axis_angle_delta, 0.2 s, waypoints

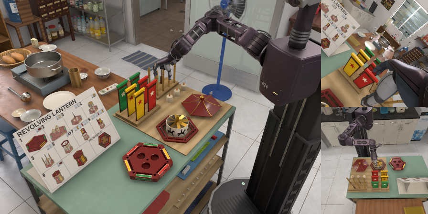R 411 -417 284, 1 1 -100, 61 -80 0, 66, tips 13 0 105, 20 79 105, 5 79 105, -8 34 56, -17 33 50. Base. Camera 894 700 1049, -30 -72 -62, -92 39 0

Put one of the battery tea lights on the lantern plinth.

position: -2.4 -2.9 -4.4; rotation: -0.02 0.01 -1.00 10.0; gripper: 6.6; thumb: 0.0 0.0 0.0; middle: 0.0 0.0 0.0; ring: 0.0 -0.1 0.0; little: -0.1 0.0 0.0
base: 0.0 0.0 0.0
